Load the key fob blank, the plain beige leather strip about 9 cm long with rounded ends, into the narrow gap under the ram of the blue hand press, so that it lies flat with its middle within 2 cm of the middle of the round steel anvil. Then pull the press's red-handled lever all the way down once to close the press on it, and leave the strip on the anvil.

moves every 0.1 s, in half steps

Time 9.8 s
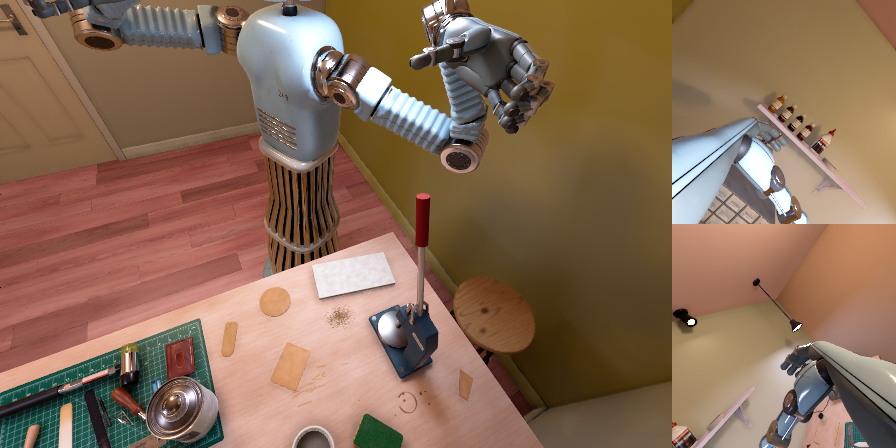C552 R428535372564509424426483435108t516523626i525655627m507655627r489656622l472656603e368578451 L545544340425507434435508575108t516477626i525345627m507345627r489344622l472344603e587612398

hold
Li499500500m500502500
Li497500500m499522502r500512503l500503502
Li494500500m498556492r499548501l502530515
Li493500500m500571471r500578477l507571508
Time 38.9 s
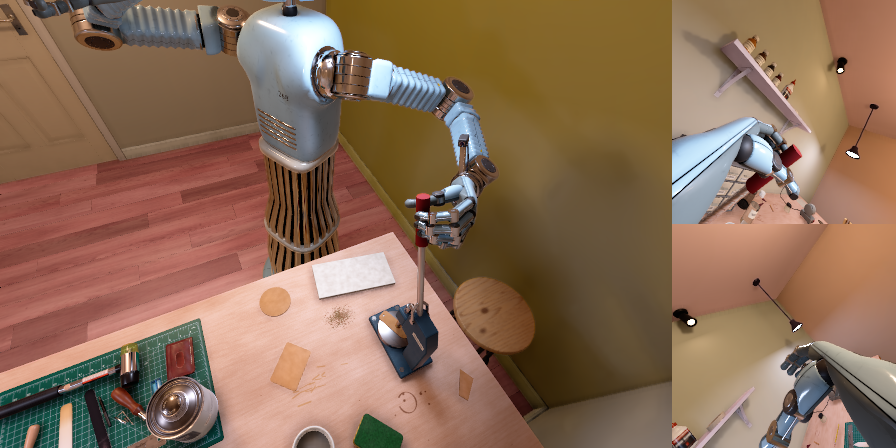C552 R428535372564509424426483435108t516523626i525655627m507655627r489656622l472656603e368578451 L548605340402514489495538592046t516443628i524380628m506381628r489380622l472378606e592613453

Li500505500m500505500r500505500l500505500
Lt500497499i500505499m500505499r500505500l500505500
Li500505499m500505499r500505500l500505500
Lt500497499i500505500m500505500r500505500l500505500
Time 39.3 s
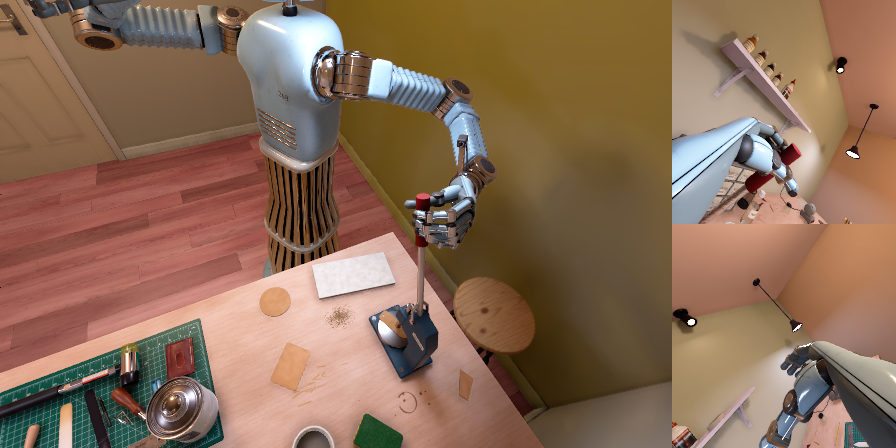C552 R428535372564509424426483435108t516523626i525655627m507655627r489656622l472656603e368578451 L548605340402514489495538592036t516439627i524386627m506388627r489386623l472385606e592613453

Lt500495499i500505500m500505500r500505500l500505500
Lt500495499i500505500m500505500r499500500l500501500
L499500502t500495499i500505500m500505500r500499500l500499500
Lt499495502i500505500m500499500
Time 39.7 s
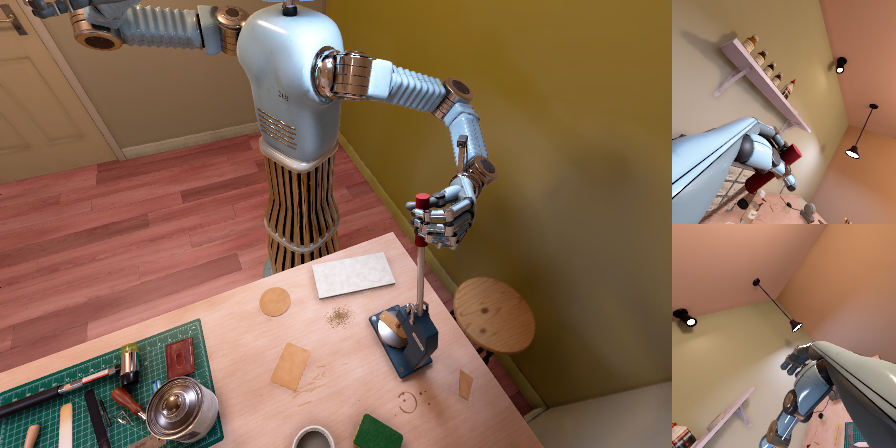C552 R428535372564509424426483435108t516523626i525655627m507655627r489656622l472656603e368578451 L548605340402514489495538592023t517432626i525392627m506393627r489387623l472386606e592613453

Lt500495500i501500500m500499500
Lt500495499i500499500
hold
hold
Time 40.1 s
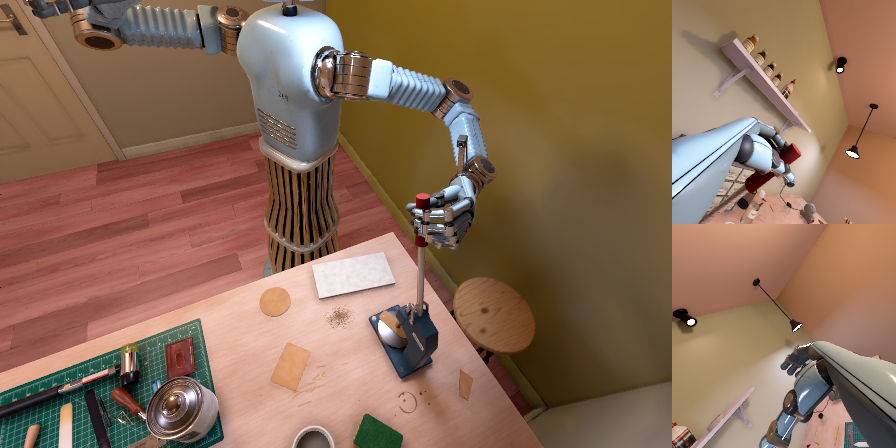C552 R428535372564509424426483435108t516523626i525655627m507655627r489656622l472656603e368578451 L548605340402514489495538592019t516427626i525392627m506391627r489387623l472386606e592613453

hold
L495504511497500497500
L491510522491500495500
L485520537483500493500t500501502i500501500
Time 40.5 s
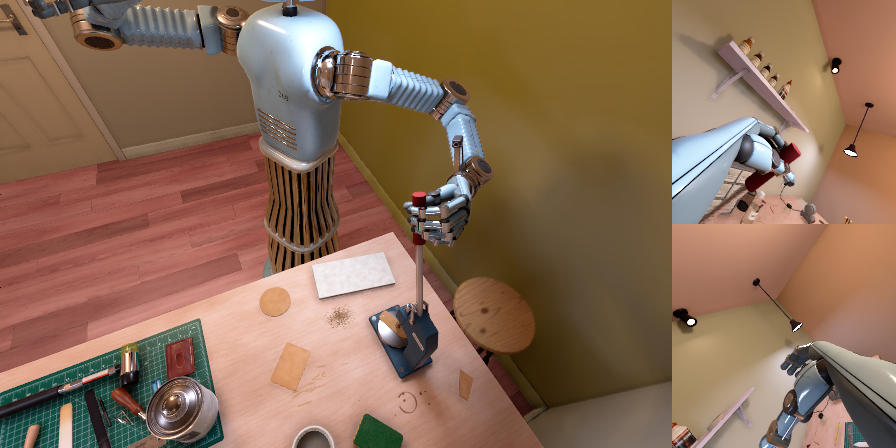C552 R428535372564509424426483435108t516523626i525655627m507655627r489656622l472656603e368578451 L546607343402516489496543590018t517426626i525391627m506391627r489387623l472385606e591615454

L479530548476500489500t500500501i500503499m500502499r500501500
L478536554472500488500t500497499i500505499m500503499
L478540554472500488500t500496498l500501500
L478544552472502488500t500496499i499505499r500501499
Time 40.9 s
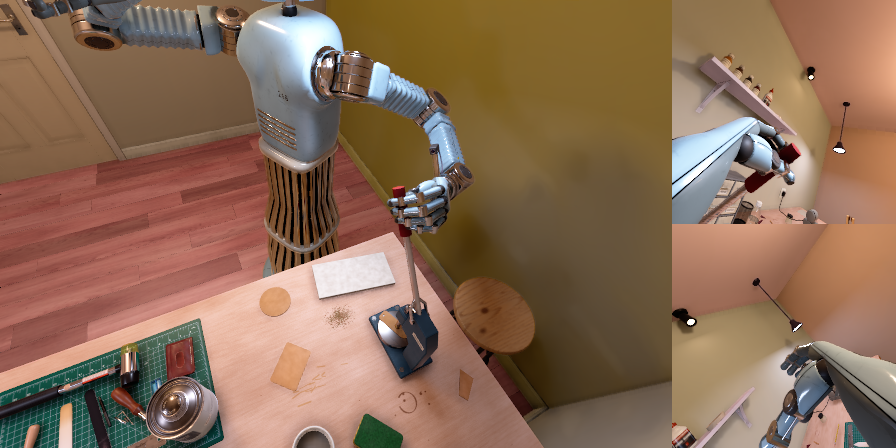C552 R428535372564509424426483435108t516523626i525655627m507655627r489656622l472656603e368578451 L541615354404522484501561579014t516423626i525394627m506393627r489387623l472385606e583626462

L481546551472502488500t500497500m500502500r500501499e455552526
L481550549472502488500m500503500r500501500l500501500
L484552545472500488500t500497498i500508499m500507499r500501500
L485554542472500488500t500495497i500508499
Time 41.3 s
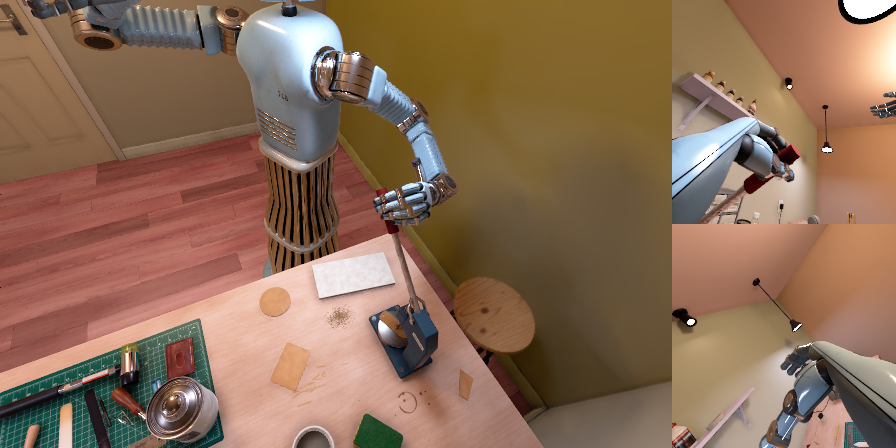C552 R428535372564509424426483435108t516523626i525655627m507655627r489656622l472656603e368578451 L537625362406527479506574567008t517420626i524396627m506395627r489388622l472386606e572637467

L488556540473502486500r500501500l500501500
L492550533478502489500r500501500
L497540524483502493500m500503500
L501532519486502492500t501499500r500501500
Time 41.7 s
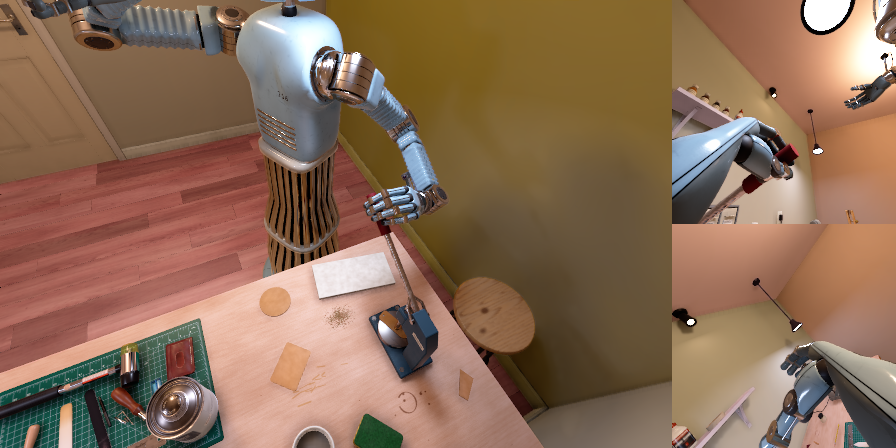C552 R428535372564509424426483435108t516523626i525655627m507655627r489656622l472656603e368578451 L533637369408531474514584552003t516418624i525399627m507399627r489389622l472386606e566644467

L501528517488502492500
L502526515489500495500r500501500
L502524515489500495500i499505499m500501499r500501500
L502524515491500495500e487514494
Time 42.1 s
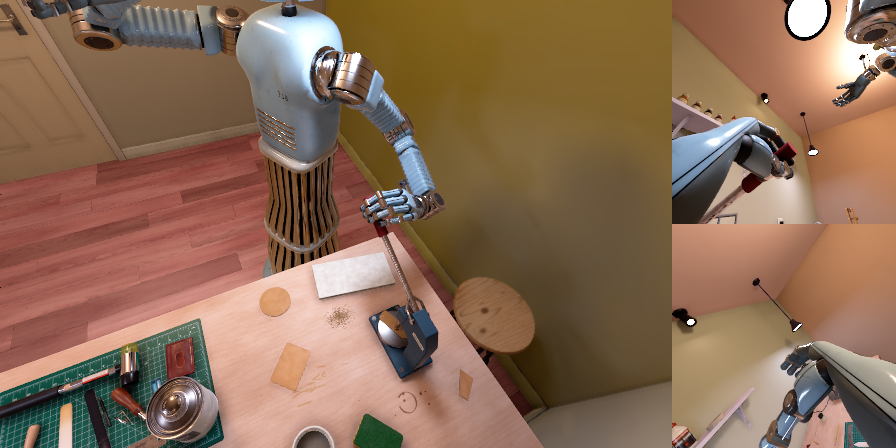C552 R428535372564509424426483435108t516523626i525655627m507655627r489656622l472656603e368578451 L532642371410532471518588544002t517417624i524398627m507399627r489389622l471384606e563647466

L504524514493500496500t500499499m500502499l501501501
Ll501502501
L505512510l501502501
Li500508498l501502501
L506510508l501502501
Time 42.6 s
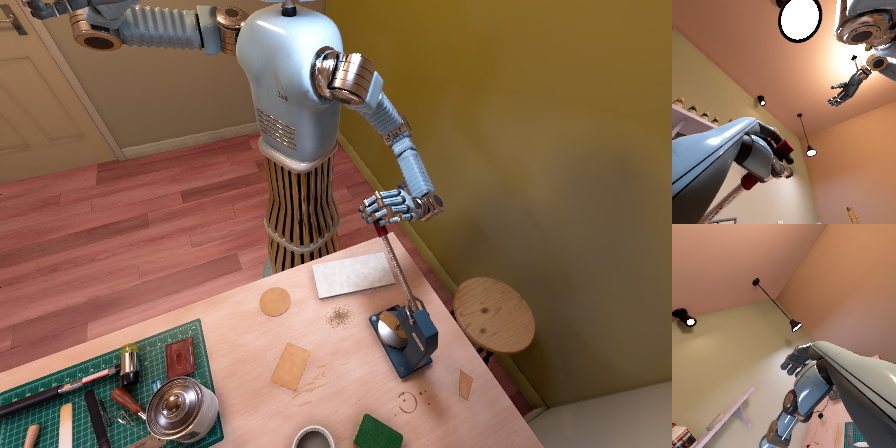C552 R428536372564509424426483435108t516523626i525655627m507655627r489656622l472656603e368578451 L532644371410533470519589541002t517416623i525395628m507400627r489388623l471379606e562648465

Lr500502499l501502500
Ll501501500
hold
Lr500501500
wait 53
L507512511498500501500
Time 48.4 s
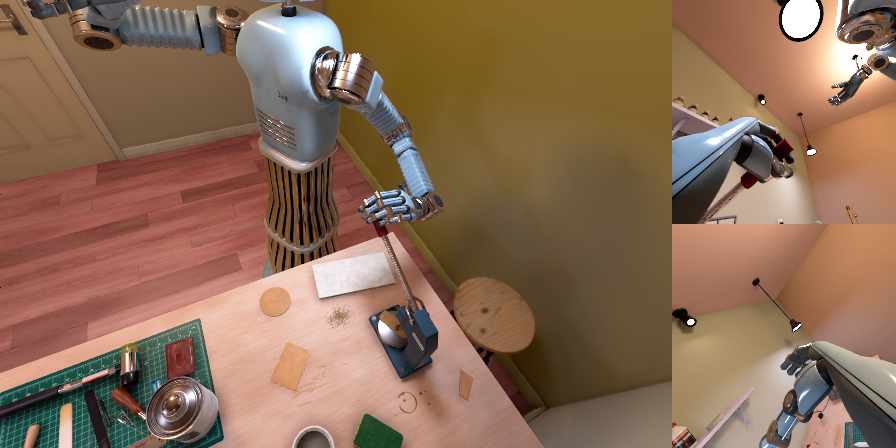C552 R428536372564509424426483435108t516523626i525655627m507655627r489656622l472656603e368578451 L532644371410533471519589542003t517416623i525394627m507400627r489388623l472378605e562648465

L505516510496500501500
L505514510l500502501
hold
L505512510500500500500l501502501
hold
Ll501501500
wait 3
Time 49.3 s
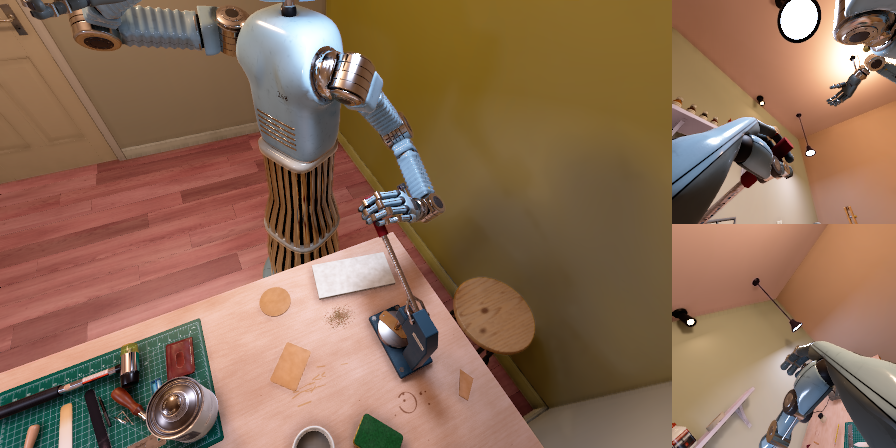C552 R428536372564509424426483435108t516523626i525655627m507655627r489656622l472656603e368578451 L532645371410533471520589541004t517416623i526392627m507400627r489388623l473376606e562649465

hold
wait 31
L508500507503500503500t500500501m500501500
L510488501509500505500t499506503i499505499m500495500r500499500l500501501
L515466492516498509500t500514504i499493500m500490501r500493500l500499501
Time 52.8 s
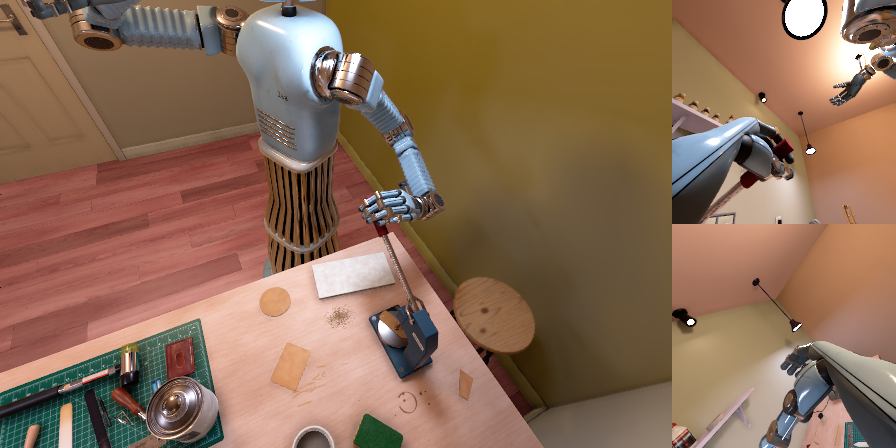C552 R428536372564509424426483435108t516523626i525655627m507655627r489656622l472656603e368578451 L532643371410533473519587545008t517420625i525394627m507397627r489387623l473376606e563647466

L520446483523498513500t500521504i501484501m500480501r500490500l500498500
L523436473527498514500t500520502i500485500m500483501
L523432465530498518500i500489499m500489499r500494499
L523434459530498518500t500503498i499496499m500496499r500496499e537462496
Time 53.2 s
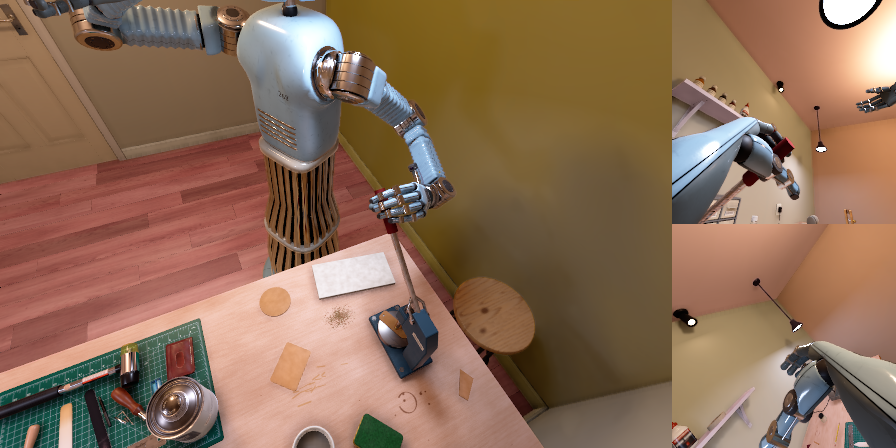C552 R428535372564509424426483435108t516523626i525655627m507655627r489656622l472656603e368578451 L536628365407529479510577563049t516443629i525376627m507378627r489377622l473373606e570639467

L522436454531498516500t500502499i499500500e539460489
L523440451533498516500t500502499i500502500r500501500l500502501e544454484
L526444449533498516500e546450478
L524452449529498515500
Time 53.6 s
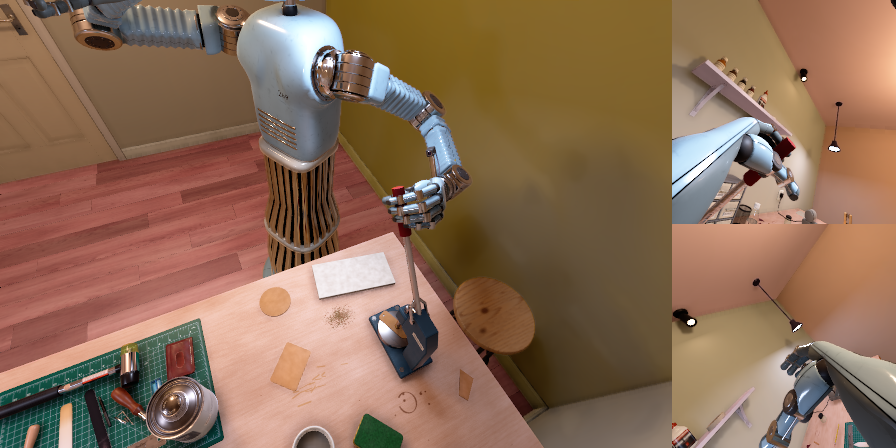C552 R428535372564509424426483435108t516523626i525655627m507655627r489656622l472656603e368578451 L540617356404524485503563578050t516444628i525377627m507378627r489376622l473373606e580629463

L523458453527498514500t500506500i500494500m500494500r500495500l500498500
L520468460522498511500t500511500i500490500m500490500r500490500l500493501
L516476467519498508500i500492500l499493500
L517478472517498507500r500496500l499495500
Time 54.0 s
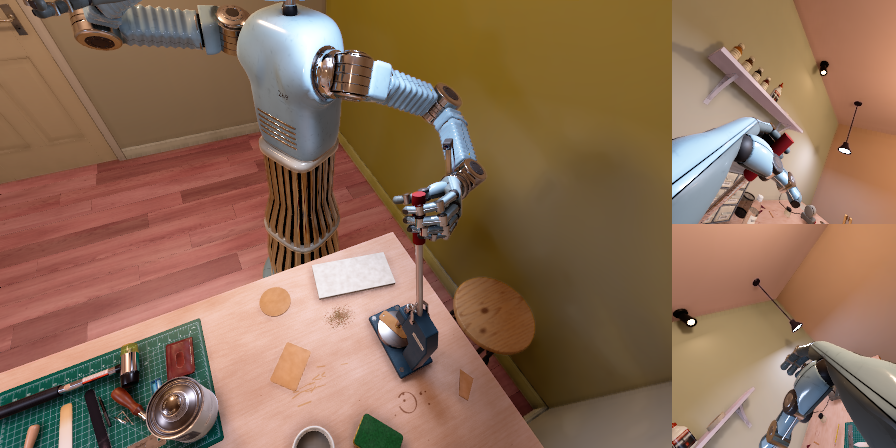C552 R428535372564509424426483435108t516523626i525655627m507655627r489656622l472656603e368578451 L545609346402518488498548588068t516453628i525368627m507368627r489367622l473366606e587620458

L519480472514498508500t500505500i500496500m500495500r500496500l499491500
L524482476512498508500t500514499i500485500m500484500r500488500l499479496
L531484480509498505500t500520500i500478500m500478500r500483500l500481496
L538486486508500502500t500518499m500484500
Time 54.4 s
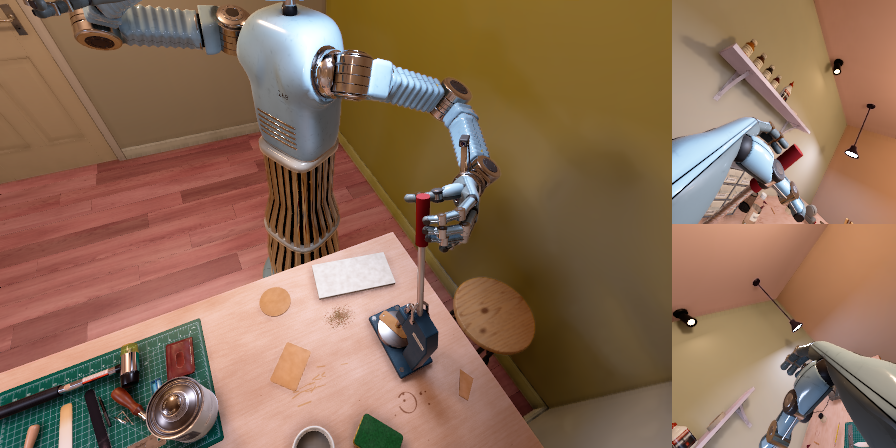C552 R428535372564509424426483435108t516523626i525655627m507655627r489656622l472656603e368578451 L551605341402515489496540592104t516469628i525349628m507349628r489352623l471343602e591614454

L544488492506500502500t500512498m500492499r500491500l502503503
L551488499i500498500m500498500r500493500l500501501
L560488503e501500496
L567490508e499508496
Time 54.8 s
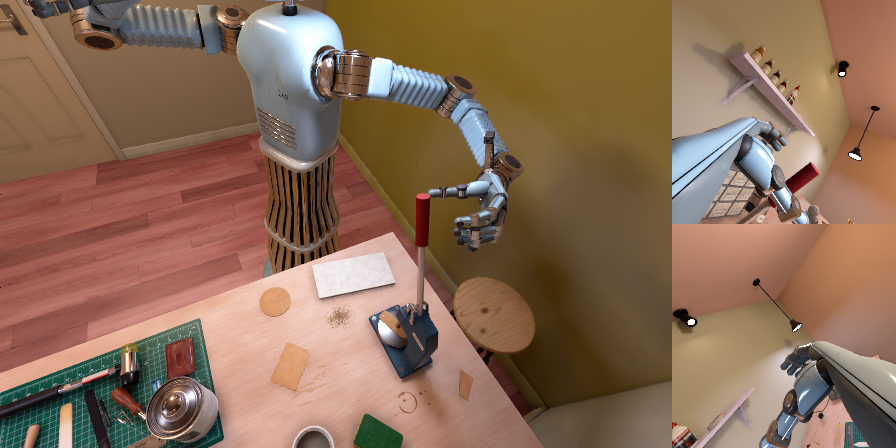C552 R428535372564509424426483435108t516523626i525655627m507655627r489656622l472656603e368578451 L563602341402515489496538592108t516477627i525345628m507345627r489344623l472344603e593610452

L567490508e502500492
L550492507e502498492
L530496505t500501500e502498494
L512498502
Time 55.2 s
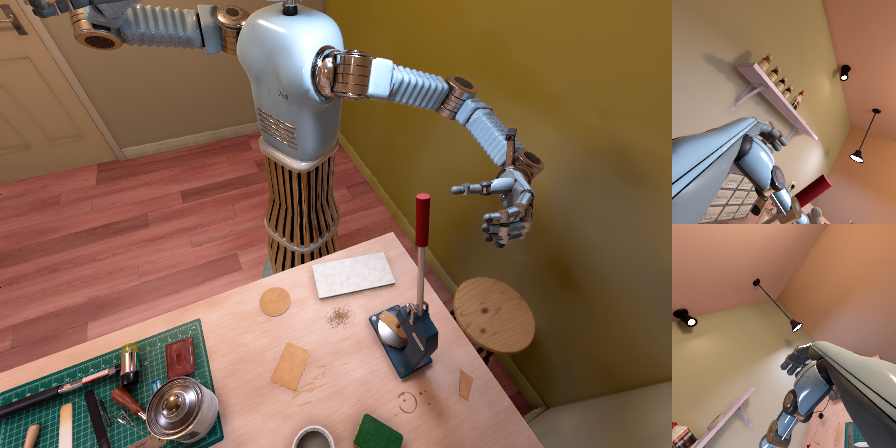C552 R428535372564509424426483435108t516523626i525655627m507655627r489656622l472656603e368578451 L573601342402515489496538592108t516477626i525345628m507345627r489344623l472344603e593610451

hold
hold
hold
hold
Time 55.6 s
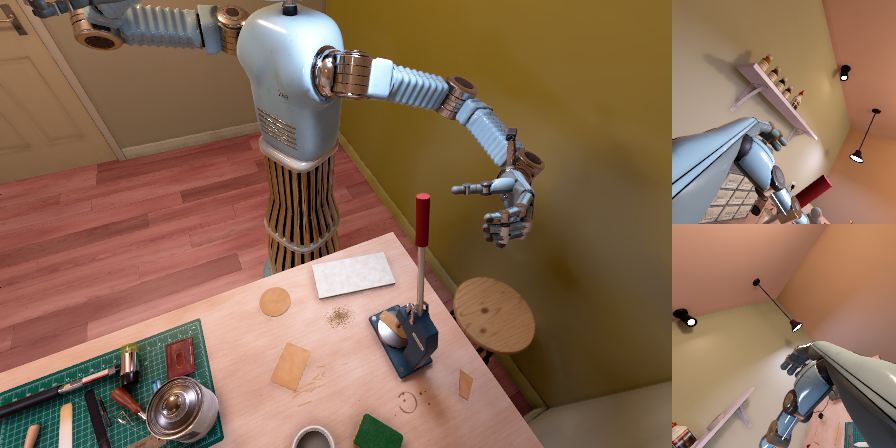C552 R428535372564509424426483435108t516523626i525655627m507655627r489656622l472656603e368578451 L573601342402515489495538592108t516478626i525345628m507345627r489344623l472344603e593610451

hold
hold
hold
hold
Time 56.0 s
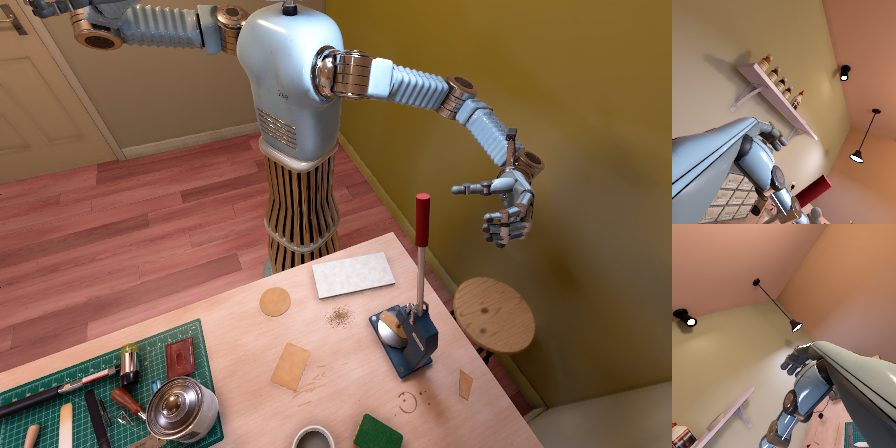C552 R428535372564509424426483435108t516523626i525655627m507655627r489656622l472656603e368578451 L573601342402515489495538592108t516478626i525345628m507345627r489344623l472344603e593610451

done
